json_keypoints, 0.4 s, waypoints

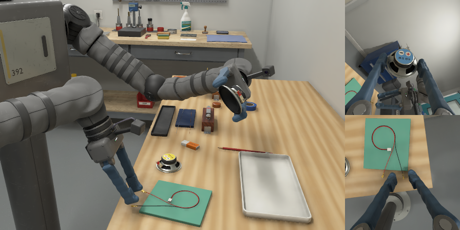R 504 -105 49, 37 14 -92, 35 -94 0, 29. L 679 43 267, 20 -98 4, -55 -8 83, 75. Camera 863 -628 516, -40 83 -39, 90 44 1
{"right": {"points": [459.8, -121.0, 159.6, 495.2, -81.6, 49.2, 512.4, -127.9, 49.2]}, "left": {"points": [654.8, 160.3, 261.8, 653.1, 39.2, 306.5, 705.6, 46.7, 227.3]}}

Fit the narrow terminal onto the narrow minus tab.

{"right": {"points": [468.6, -123.2, 126.1, 508.2, -84.1, 18.4, 523.5, -114.8, 18.4]}, "left": {"points": [654.9, 160.5, 261.7, 655.8, 39.7, 302.4, 703.0, 46.5, 231.3]}}
